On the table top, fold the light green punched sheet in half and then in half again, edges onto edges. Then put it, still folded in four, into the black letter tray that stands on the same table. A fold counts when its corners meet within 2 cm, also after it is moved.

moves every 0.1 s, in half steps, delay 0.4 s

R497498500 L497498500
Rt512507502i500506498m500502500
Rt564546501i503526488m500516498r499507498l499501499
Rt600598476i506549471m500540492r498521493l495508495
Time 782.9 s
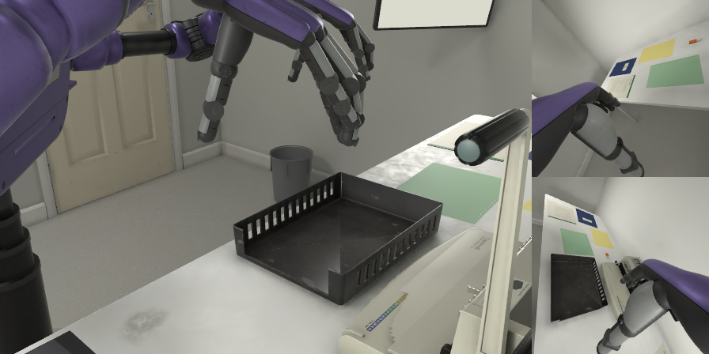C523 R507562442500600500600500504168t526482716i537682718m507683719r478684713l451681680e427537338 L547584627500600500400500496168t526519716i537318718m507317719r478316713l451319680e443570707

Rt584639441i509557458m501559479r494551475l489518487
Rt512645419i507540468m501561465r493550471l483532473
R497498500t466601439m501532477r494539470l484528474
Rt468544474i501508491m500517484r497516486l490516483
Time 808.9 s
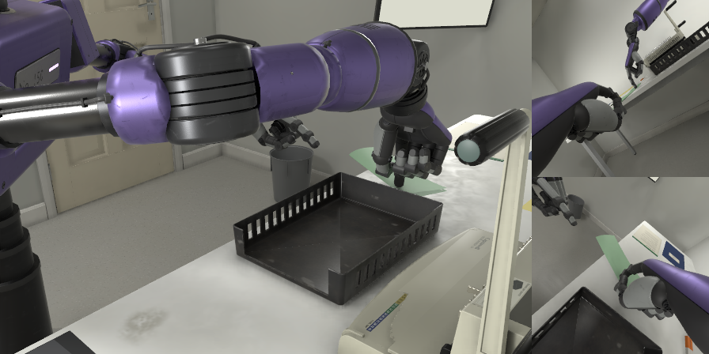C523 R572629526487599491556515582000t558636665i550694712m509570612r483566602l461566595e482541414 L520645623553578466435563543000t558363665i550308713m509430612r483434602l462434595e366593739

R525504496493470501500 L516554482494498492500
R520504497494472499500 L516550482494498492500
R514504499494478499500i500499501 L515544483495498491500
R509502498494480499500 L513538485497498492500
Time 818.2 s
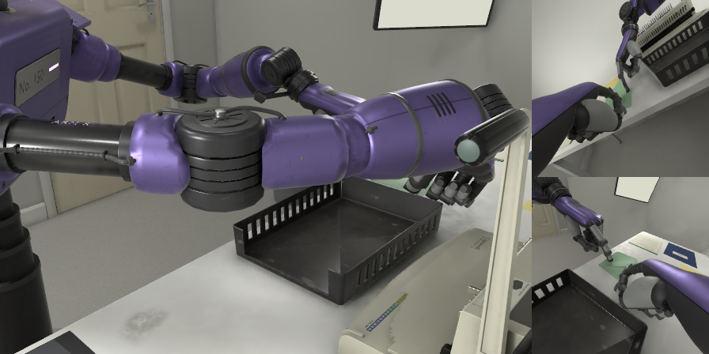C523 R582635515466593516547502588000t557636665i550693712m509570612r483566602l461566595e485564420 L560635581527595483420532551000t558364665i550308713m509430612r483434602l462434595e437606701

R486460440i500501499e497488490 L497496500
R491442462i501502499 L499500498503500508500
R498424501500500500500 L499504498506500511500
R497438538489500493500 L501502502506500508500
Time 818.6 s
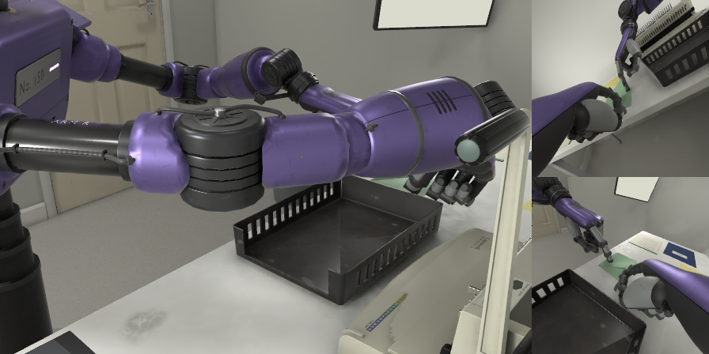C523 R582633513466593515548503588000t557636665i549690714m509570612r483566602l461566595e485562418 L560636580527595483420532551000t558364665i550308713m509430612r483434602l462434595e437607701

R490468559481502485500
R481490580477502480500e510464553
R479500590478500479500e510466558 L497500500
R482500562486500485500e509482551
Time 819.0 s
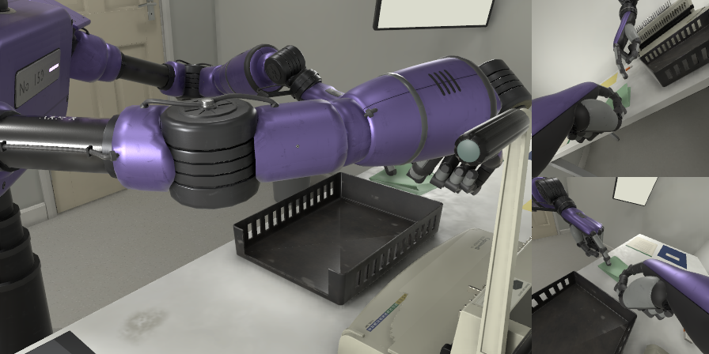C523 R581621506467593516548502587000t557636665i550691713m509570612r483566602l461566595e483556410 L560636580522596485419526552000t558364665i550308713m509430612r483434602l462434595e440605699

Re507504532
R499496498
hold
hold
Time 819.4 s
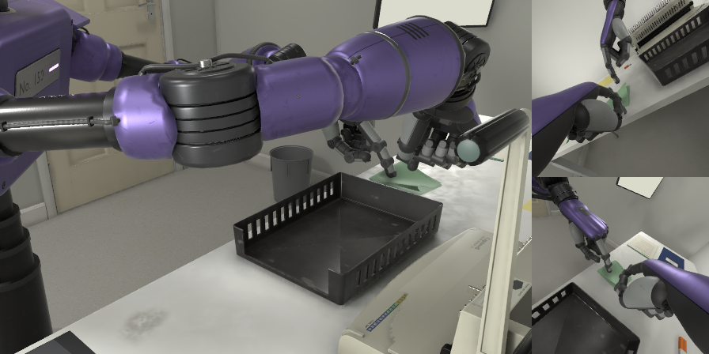C523 R579618520479598501551510586000t557636665i550692713m509570612r483566602l461566595e483545416 L560637580520597487418524553000t558364665i550308713m509430612r483434602l462434595e441604698

hold
hold
hold
hold
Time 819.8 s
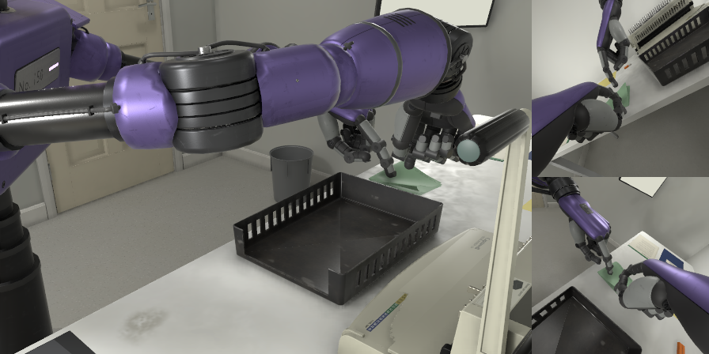C523 R578618523482598499551510585000t557636665i550692713m509570612r483566602l461566595e483543416 L560636580521597486418525552000t558364665i550308713m509430612r483434602l462434595e441604699

R491524502
R488550504
R488560504
R492548503 L496498501
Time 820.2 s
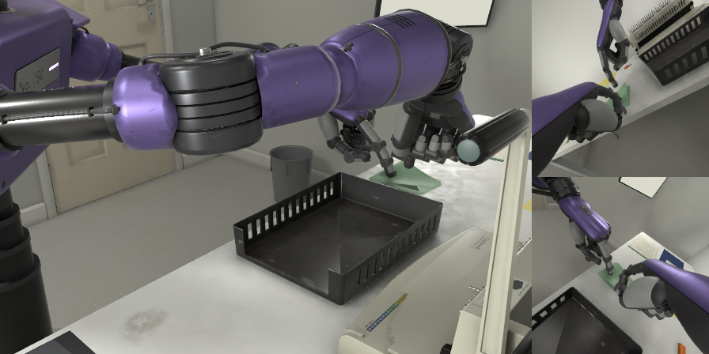C523 R578618523482598500551510585000t557636665i550692713m509570612r483566602l461566595e483543416 L560637580521597486418525552000t558364665i550308713m509430612r483434602l462434595e441604699

R494528502 L479484506
R496512501 L463478511
Ri500501500 L459494506
L466520501
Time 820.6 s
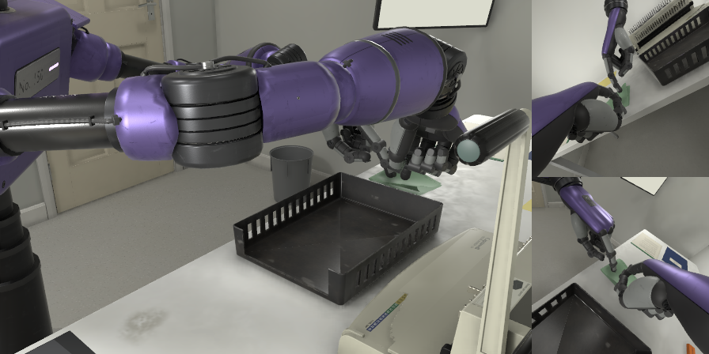C523 R577627524482598500551510585000t557636665i550692713m509570612r483566602l461566595e483548415 L560637580521597486418525552000t558364665i550308713m509430612r483434602l462434595e441604699

R497504500 L480540498
Ri499499500 L493542501
hold
L498500504
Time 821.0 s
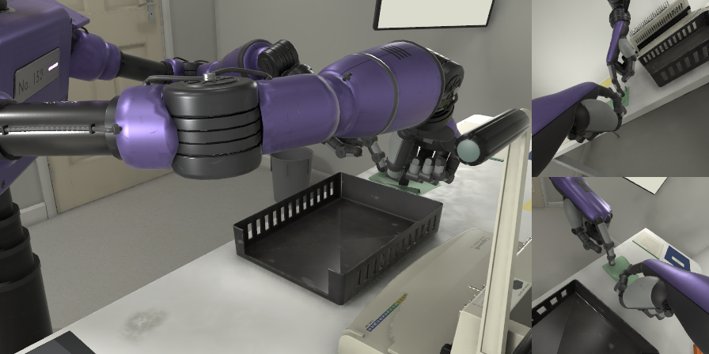C523 R576631524482598501551509586000t557636665i551692712m509570612r483566602l461566595e484551414 L554634581522597486419526552000t558363665i550308713m509430612r483434602l462434595e438604702

L506474508i500503501e524482489
Re510510535 L515456513e529472488
Ri500498500 L518476516
L515514513
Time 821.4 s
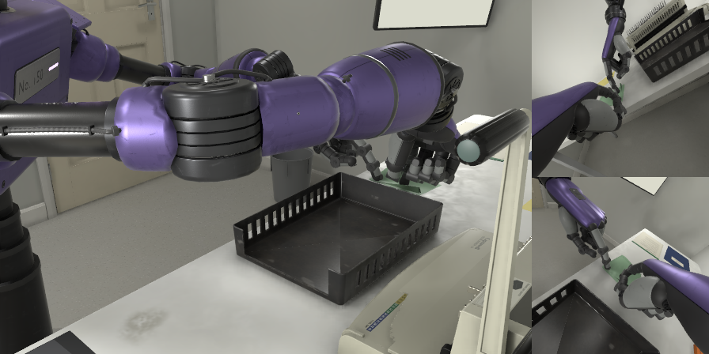C523 R577631524482598501551508585000t557636665i550693712m509570612r483566602l461566595e483551414 L552640581522596485419527552000t558364665i550305712m509430612r483434602l462434595e434607703

L509540508
L502536503
Ri500500501 L496504501
L498486501i500501500
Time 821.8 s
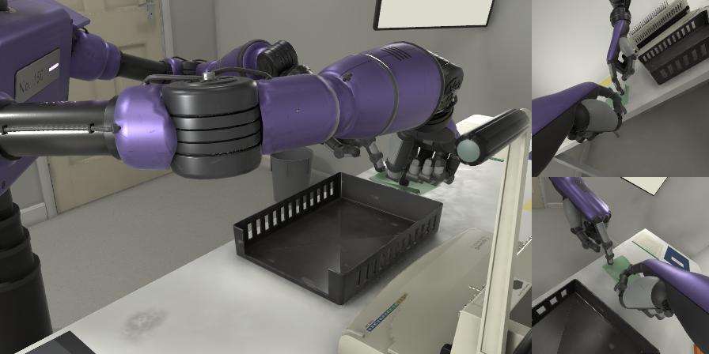C523 R576631524482598501551508586000t557636665i550692712m509570612r483566602l461566595e483550414 L554635584521597486419525553000t558363665i550308713m509430612r483434602l462434595e437603704

L514470512
L526464523
L519494521
L506532508
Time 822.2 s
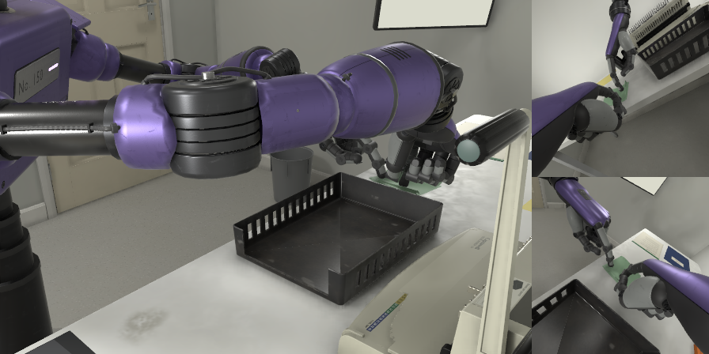C523 R576632524482598501551508585000t557636665i550692712m509570612r483566602l461566595e483550414 L556640585521597485419526552000t558364665i550306712m509430612r483434602l462434595e435605704

L499542498
L499524498
L496492501i500501501
L500468503e521484488
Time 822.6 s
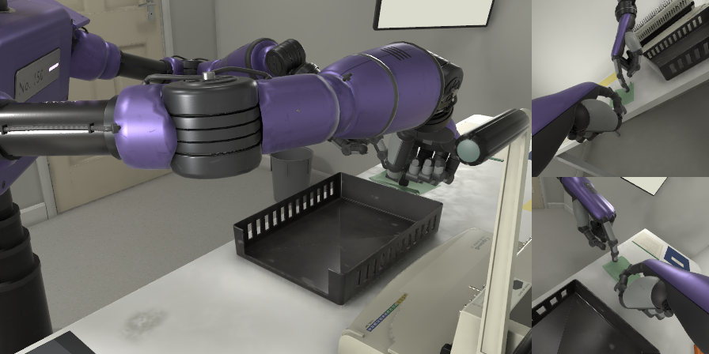C523 R576631524482598501551508586000t557636665i550692712m509570612r483566602l461566595e483550414 L560635588520597486419524553000t558363665i551308712m509430612r483434602l462434595e437602704

L514464512e526478488
L523478520
L515518516
L504548505
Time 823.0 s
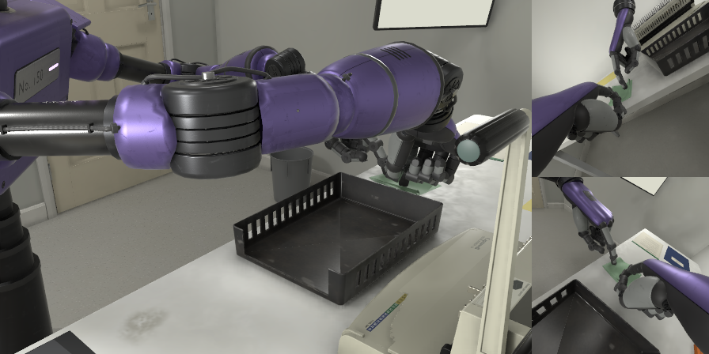C523 R576631524482598501551508585000t557636665i550692712m509570612r483566602l461566595e483550414 L560640588521597485419526552000t558364665i551306711m509430612r483434602l462434595e435605704

L497540500
L496514501
L497484500
L501456502i500504501
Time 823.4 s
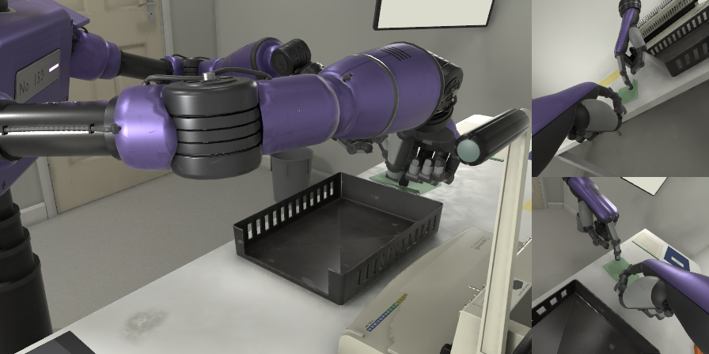C523 R576632524482598502551508586000t557636665i550692712m509570612r483566602l461566595e483550413 L563635592520597487419524553000t558364665i550308712m509430612r483434602l462434595e437601704

L510468510i500503501
L519502515i500501500
L514538512i500499500
L504542505
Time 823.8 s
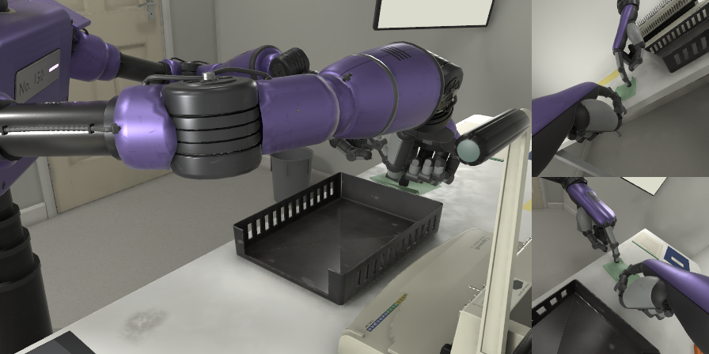C523 R577632524482598502551508585000t557636665i550692713m509570612r483566602l461566595e483550413 L563639592522596485419526552000t558364665i550306712m509430612r483434602l462434595e435604705

hold
R497498500i500500499 L496504501i500503501
R499484498 L497468500e522484486
R499466498i500501500 L497436500i500504502e529470485
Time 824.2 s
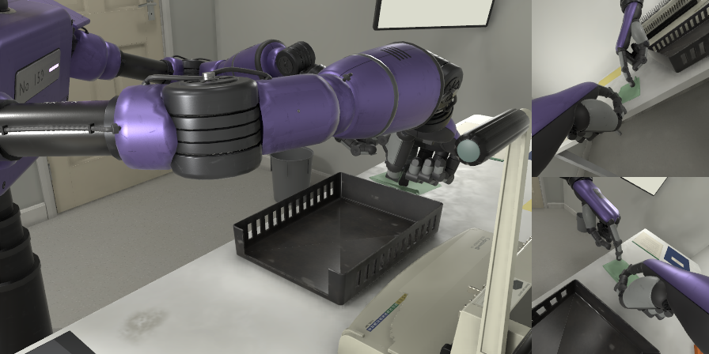C523 R577632525482598502551508586000t557636665i551692713m509570612r483566602l461566595e483550413 L566639594520597486418524553000t558364665i550308712m509430612r483434602l462434595e437602703

R497440500 L498444501i500502501e526476485
R497434500 L497480500i501500500
R500462500 Li500499499
L500504500
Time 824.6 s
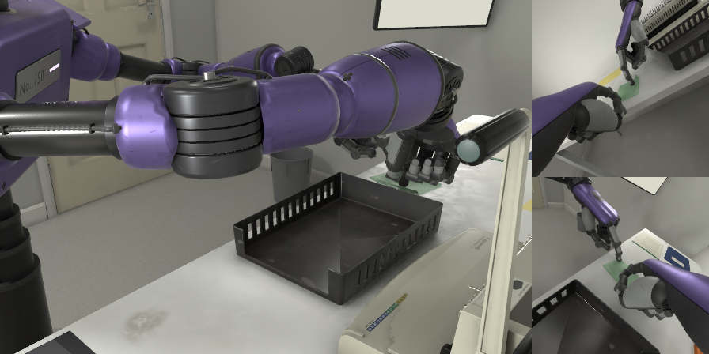C523 R576631524482598501551509586000t557636665i550692712m509570612r483566602l461566595e483550414 L566638594521597485419526552000t558364665i550307712m509430612r483434602l462434595e436603704

hold
R496498498
hold
hold
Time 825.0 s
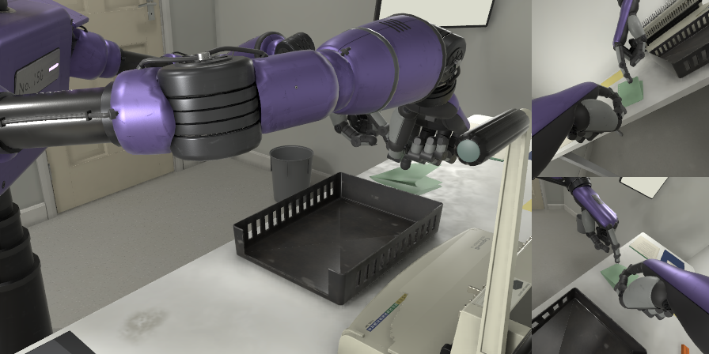C523 R577620524482598500551509585000t557636665i550693712m509570612r483566602l461566595e483544415 L566631594521597487418524552000t558364665i551308713m509430612r483434602l462434595e438599704

hold
L497500500
R499498498
hold
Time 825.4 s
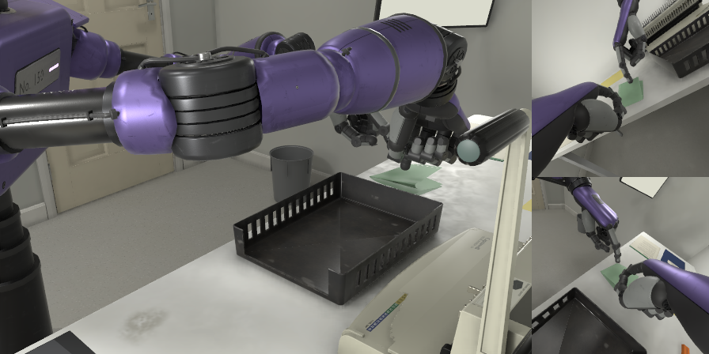C523 R576620524482598500551509585000t557636665i550693712m509570612r483566602l461566595e483545415 L566631594521597486419525552000t558364665i550308712m509430612r483434602l462434595e438599704

hold
hold
L467500477
R491500502 L437502455
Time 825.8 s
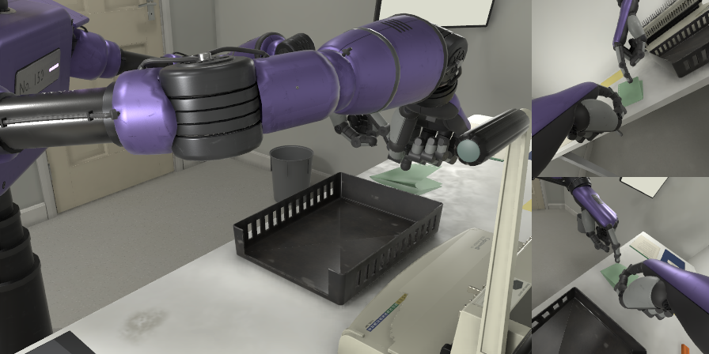C523 R577620524482598500551510585000t557636665i550693712m509570612r483566602l461566595e483545415 L566631594521597486418525552000t558364665i550308712m509430612r483434602l462434595e438599704

R467506516 L431506450
R445516530e501508502 L447510460
R451530528 L469520476
R472536516 L486526488
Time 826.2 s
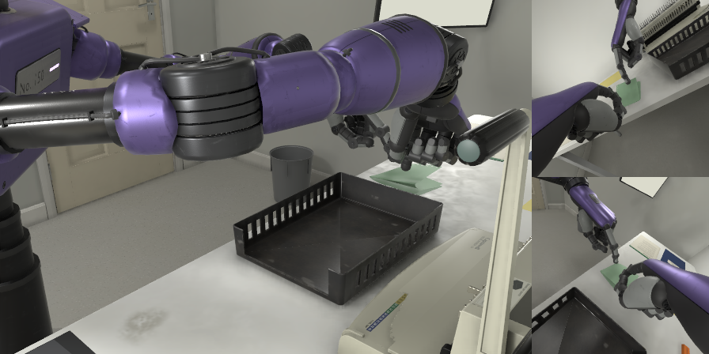C523 R577620524481598500551510585000t557636665i550693712m509570612r483566602l461566595e483545415 L562632591520597486418525552000t558364665i550307712m509430612r483434602l462434595e438599704

R488546504 L495540496
R494544502 L496546498
R496522501 L496528498
R496510495
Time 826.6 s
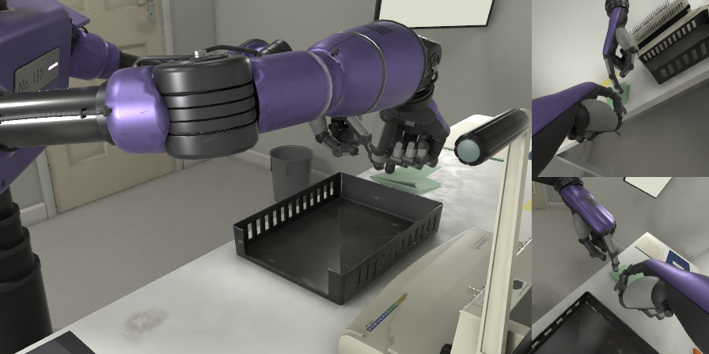C523 R568625529483598499551510585000t557636665i550693712m509570612r483566602l461566595e482543412 L553635584522597487418526552000t558364665i550307712m509430612r483434602l462434595e436603705

R502508493 L497512500i501504502
R506506488i500499500 Li501505503
R513504477 Li501506503
R519504470e509514528 Li501508503
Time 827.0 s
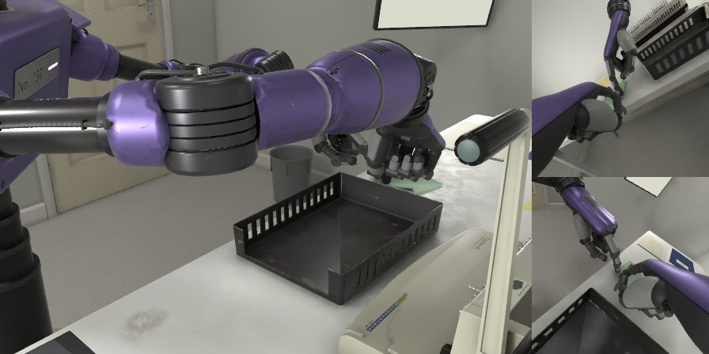C523 R567631530482598501551508585000t557636665i550693712m509570612r483566602l461566595e482548410 L553641584523596485419527552000t558364665i549304711m509430612r483434602l462434595e433606705

R522504463i497496502 Li500510504
R523502462i497495502 Li500511504
R525502458i496494502 Li499512504
R525504460i496494502 Li499512504
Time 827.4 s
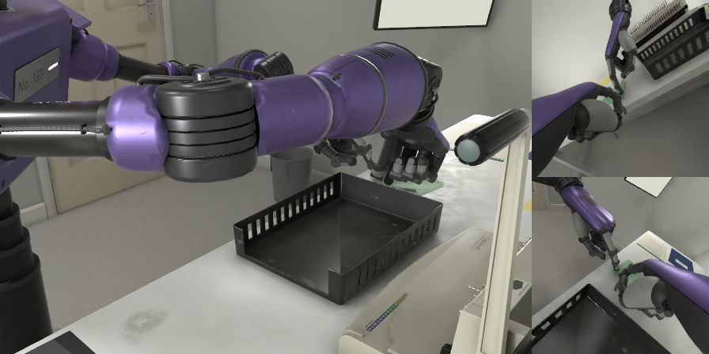C523 R569632527482598502551508586000t557636665i553695711m509570612r483566602l461566595e482550409 L552641583523596484419528552000t558364665i551302710m509430612r483434602l462434595e433607705

R521504466 Li499513504
R518504468i497496502 Li499513505
R513504475 Li498514505
R508504484 Li498515505
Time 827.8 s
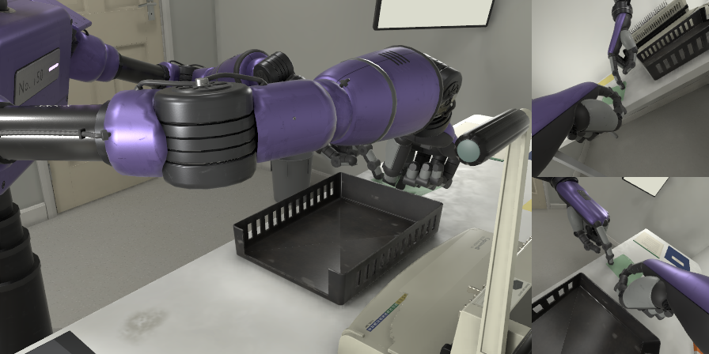C523 R575632519482598502550507586000t557636665i551693712m509570612r483566602l461566595e482551408 L553641583523596484419528552000t558364665i551304711m509430612r483434602l462434595e433607705

R504504492i496496502 Li498515505
R501502494
R501492494e511498537 Li498515505
R501478494e511492537 Li498516505
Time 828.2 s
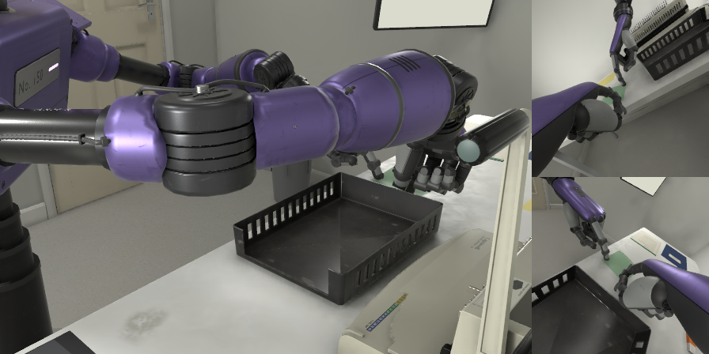C523 R578632514482598502550507586000t557636665i551693712m509570612r483566602l461566595e482553407 L553641583523596484419528552000t558364665i551304711m509430612r483434602l462434595e433607705

R500448497e509482538 Li498516506
R497428500i501501499e509478538
R498444501i503503499e508488537 Li498514505
R497484500i503503499
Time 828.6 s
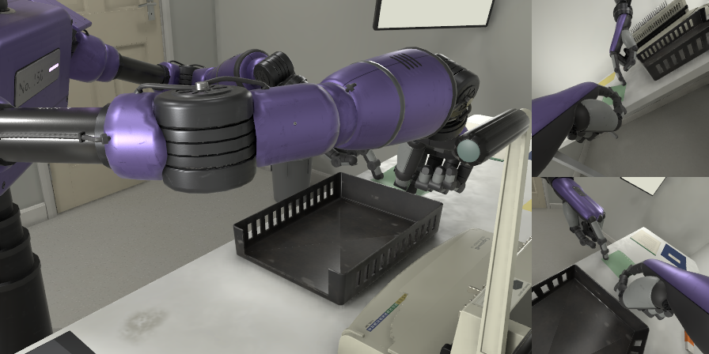C523 R579631513482598501550508586000t557636665i548690714m509570612r483566602l461566595e482552407 L553641583523596484419528552000t558364665i551306712m509430612r483434602l462434595e433607705

hold
Li498511503
R498496501 Li499510503
Li499509503
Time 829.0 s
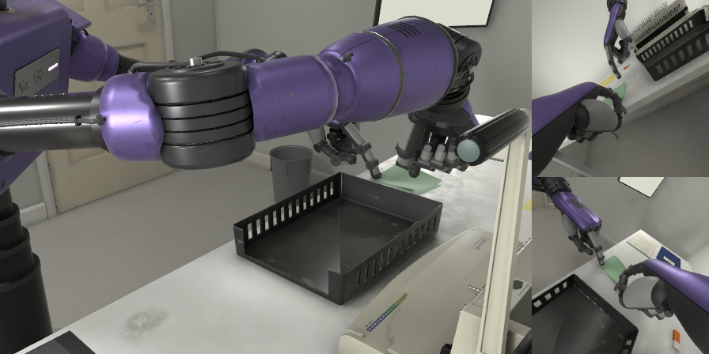C523 R579619513482598500551509585000t557636665i549691713m509570612r483566602l461566595e481545408 L552640583524596484419529552000t558364665i550310714m509430612r483434602l462434595e433607705

R498496501 Li499509503
R500496503
Li499508503
Li499508502
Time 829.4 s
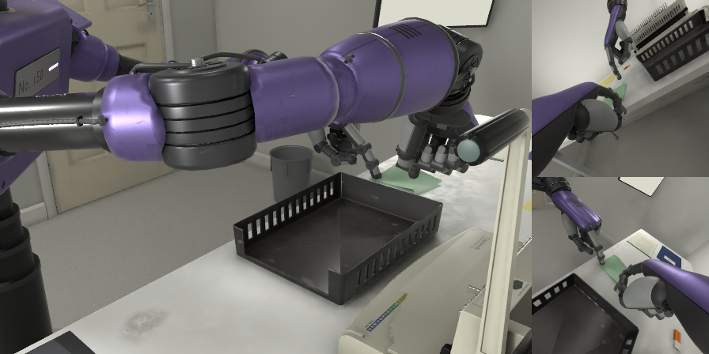C523 R579620512482598500551509585000t557636665i550692713m509570612r483566602l461566595e482545408 L553640583524596483420529552000t558364665i550310713m509430612r483434602l462434595e432607706

hold
Li499507502
hold
L498502501
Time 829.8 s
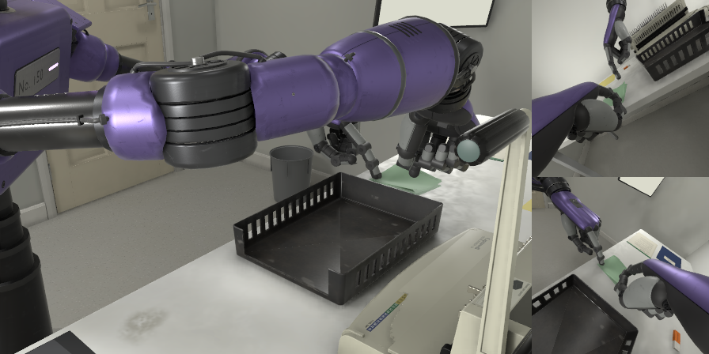C523 R579620513482598500551510585000t557636665i550692713m509570612r483566602l461566595e482545409 L552640583524596483420529552000t558364665i550309713m509430612r483434602l462434595e432607706

L498478501i499507503
R492500506 L500462503
R480500520 L502460503i500503501
R466500541 L513470510i501496499
R452504562e509506531 L528484524i501493497e518486491
R442508575e510500535 L531490527i501493498
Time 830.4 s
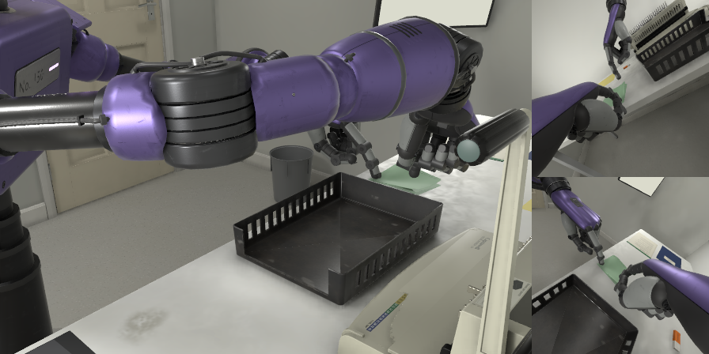C523 R579620513482598500551510585000t557636665i550692713m509570612r483566602l461566595e482545409 L552640583523596484419528552000t558364665i550311713m509430612r483434602l462434595e433606705

R437506579 L516494518
R448502563 L502496503
R473500531
hold
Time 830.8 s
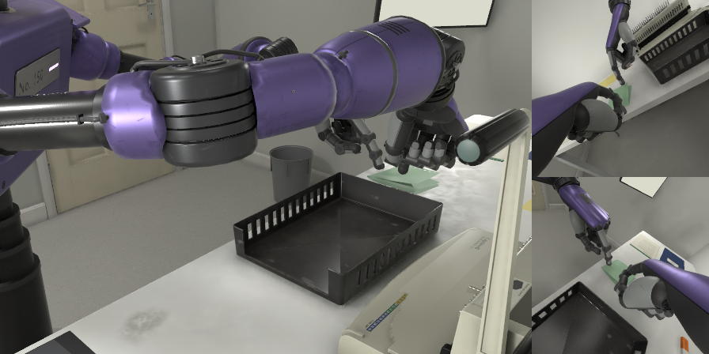C523 R573621521481598500551509585000t557636665i550692713m509570612r483566602l461566595e482544409 L556633586520597487419524553000t558364665i550312714m509430612r483434602l462434595e437601704

hold
hold
hold
hold
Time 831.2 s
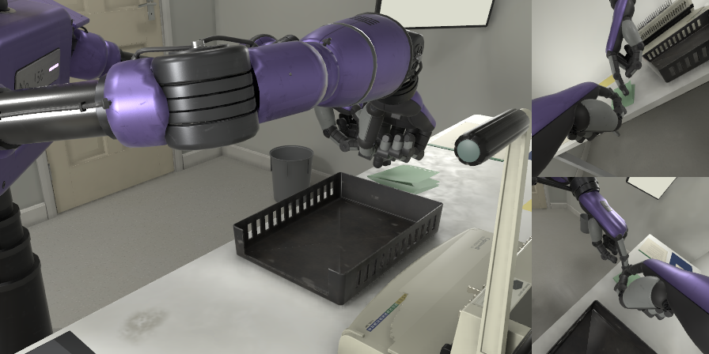C523 R562622535483598499551510585000t557636665i550692713m509570612r483566602l461566595e482541412 L558632588520597486419524553000t558364665i551307713m509430612r483434602l462434595e437600705

R497500500
hold
hold
hold
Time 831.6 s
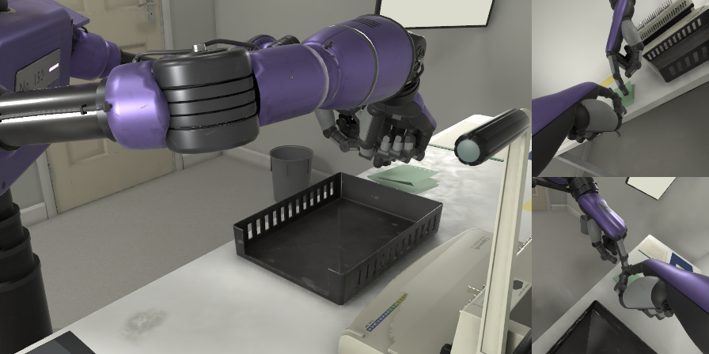C523 R563622534482598500551510585000t557636665i550692713m509570612r483566602l461566595e482542412 L558632588521597486418525552000t558364665i551307713m509430612r483434602l462434595e437600705

R490514510
R482532519 L496500501
R484548518e512534529 L492520506
R492548509 L489538509
R497530502 L491544505
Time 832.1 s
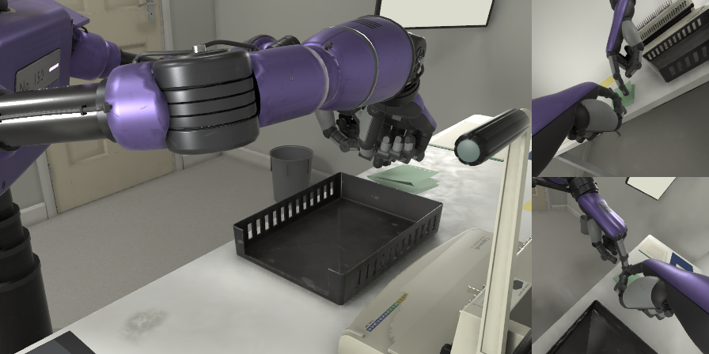C523 R563622534482598500551510585000t557636665i550692713m509570612r483566602l461566595e482542412 L558632588521597486418525552000t558364665i551307713m509430612r483434602l462434595e437600705

R498516497 L496540501
Ri499499500 L498524501
hold
L501512504i499505501
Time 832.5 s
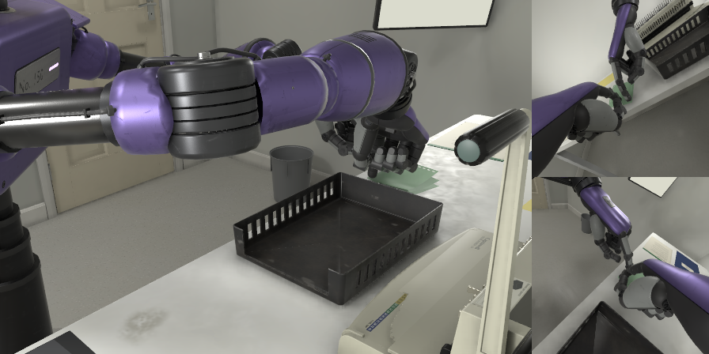C523 R560631538481598500551510585000t557636665i551692713m509570612r483566602l461566595e483545413 L557636589521597487418525552000t558364665i551307713m509430612r483434602l462434595e435602706

Ri498498501 L506510505
L513510510i498507502
Ri498497501 L518510516i498507503
L523510520i497507503
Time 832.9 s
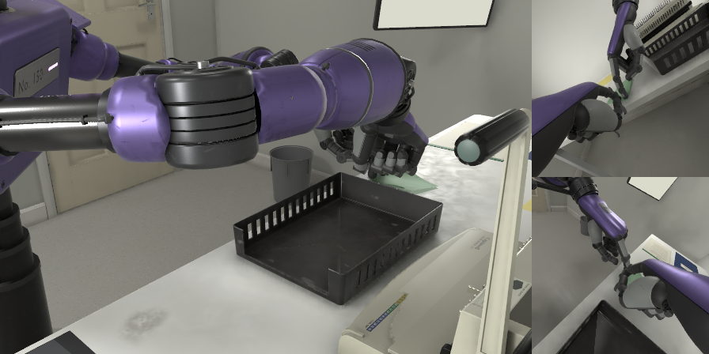C523 R560632538483598503551507586000t557636665i551693712m509570612r483566602l461566595e482547411 L557641589523596484419528552000t558364665i551304711m509430612r483434602l462434595e432605707

R496508498i499493502 L527510525i495507503
Ri500492503 L528510526i494508503
Ri500491504 L528510526i493508503
Ri500490504 L527510525i493508503
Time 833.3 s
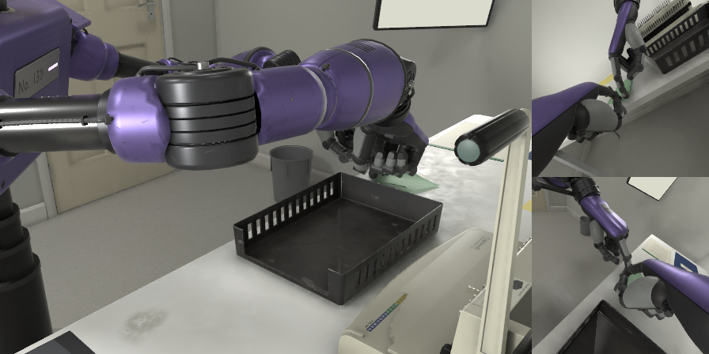C523 R560632538483598503551507586000t557636665i550696711m509570612r483566602l461566595e482547411 L559641591523596484420528553000t558364665i554305711m509430612r483434602l462434595e432605707

L522510521i493508503
Ri500491503 L514510515i496508504
L507512509i497509504
Ri500492503 L505512506
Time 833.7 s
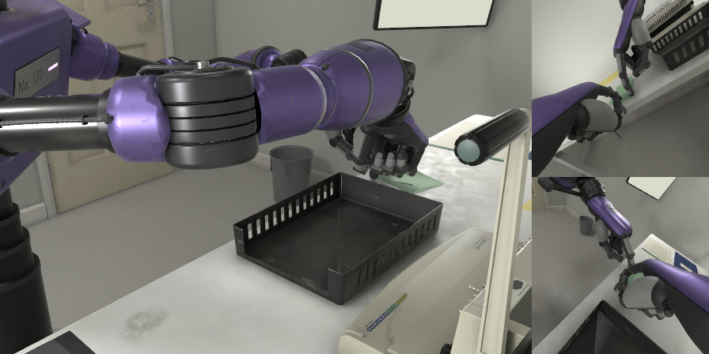C523 R560632538483598503552507585000t557636665i549696711m509570612r483566602l461566595e482547411 L564641594523596483421528554000t558364665i553306711m509430612r483434602l462434595e433604706

Ri500492503 Li499508503
L501506504i499508503
R495506496 L498494504
R495498496 L500466503i500508503
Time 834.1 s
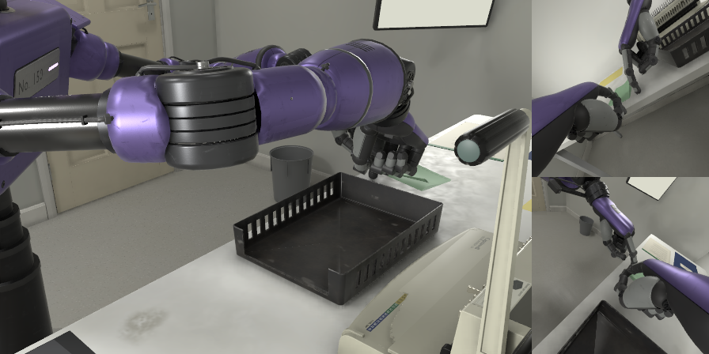C523 R560632538483598503552506585000t557636665i550693712m509570612r483566602l461566595e482547411 L568640597523596483420528553000t558364665i548307712m509430612r483434602l462434595e434604706

R496484495 L498440501e535470483
R498456497i499495502 L497448500i501500500
R497434500i500502500e507478538 L497478500i502494498
R500448503i500506498e506484534 Li502493497
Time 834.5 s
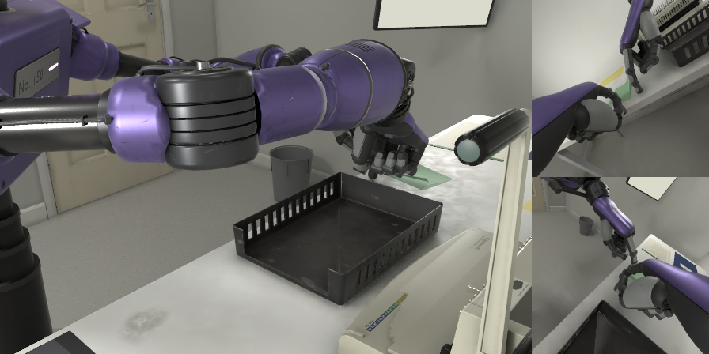C523 R560632538483598503552506585000t557636665i551692712m509570612r483566602l461566595e482547411 L568640598523596484419528552000t558364665i548309713m509430612r483434602l462434595e434603706

R498482501i500506498e509506531
Re511522527
hold
hold
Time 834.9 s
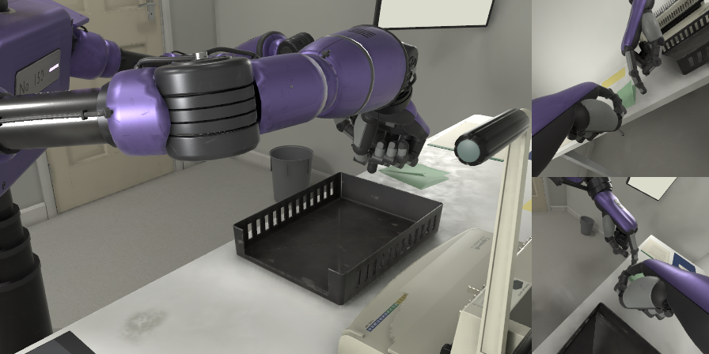C523 R560624537482598501551509585000t557636665i550686715m509570612r483566602l461566595e482542412 L568631598521597486419525552000t558364665i549313715m509430612r483434602l462434595e437598705

hold
hold
L497498500
hold
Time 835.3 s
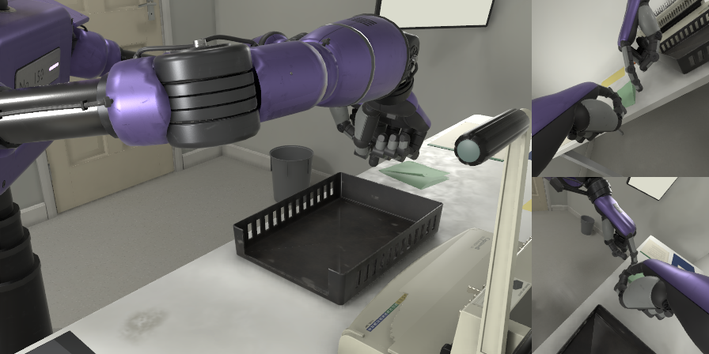C523 R560622537481598500551510585000t557636665i550692713m509570612r483566602l461566595e482540413 L568632598520597486418524552000t558364665i550308712m509430612r483434602l462434595e437598705

hold
hold
hold
R503498500 L479490519
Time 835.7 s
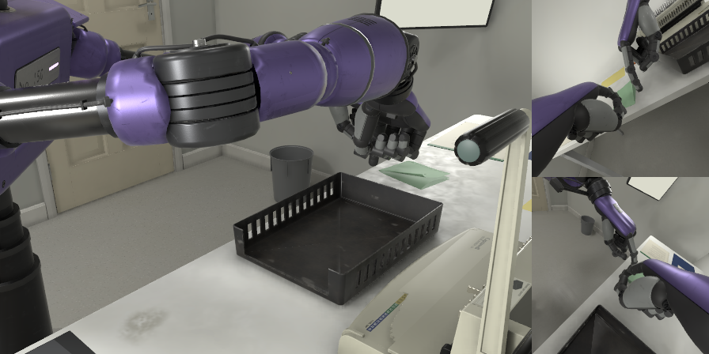C523 R560622538482598500551510585000t557636665i550692713m509570612r483566602l461566595e482540413 L568632598520597486418525552000t558364665i550308712m509430612r483434602l462434595e437598705

R513498500 L460486536499500498500
R539496498 L457494546491500489500
R569496497 L463510544485500481500
R585498495 L473522546483500478500
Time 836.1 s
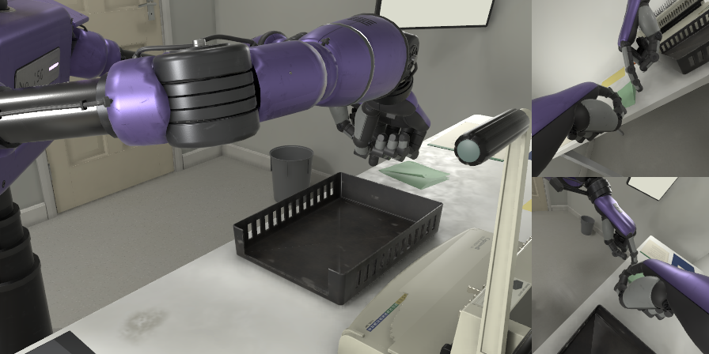C523 R560622537482598500551510585000t557636665i550692713m509570612r483566602l461566595e482540413 L568631599520597486418524553000t558364665i550308712m509430612r483434602l462434595e437598705

R580500496e519536606 L481522548482502476500
R559498497 L490518549482502476500
R532500498 L496520551482500476500
R510514500 L505522552482500476500
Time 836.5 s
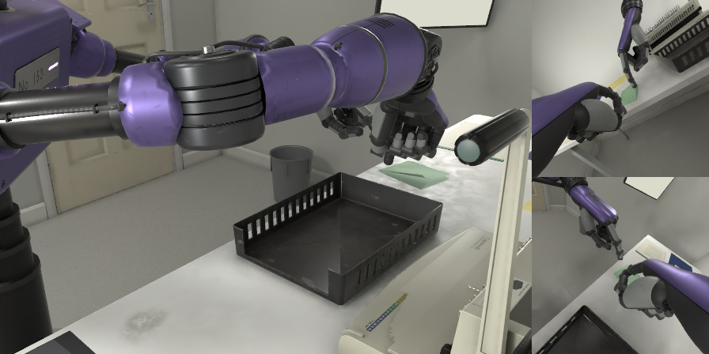C523 R570621537481598500551510586000t557636665i550692713m509570612r483566602l461566595e484543420 L561630606530594482421535550000t558364665i550308712m509430612r483434602l462434595e423599716

R502526499 L512522551483500475500
R497540500 L510514535489500486500
R496546498
R494530499 L502494499500498500500
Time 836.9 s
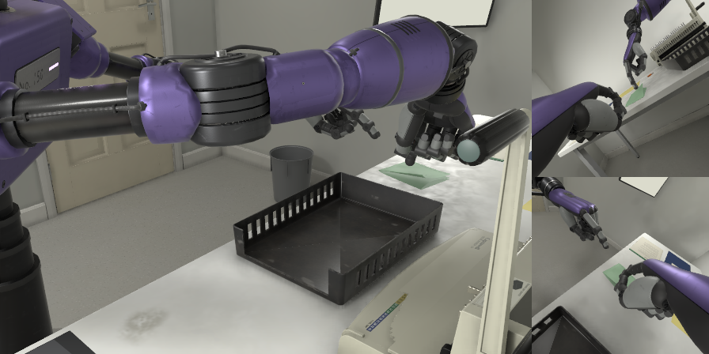C523 R583622537479598500550511586000t557636665i550692713m509570612r483566602l461566595e486547435 L560634617549581468432559544000t558364665i550308712m509430612r483434602l462434595e403604725

R496508498
hold
L496500498
hold
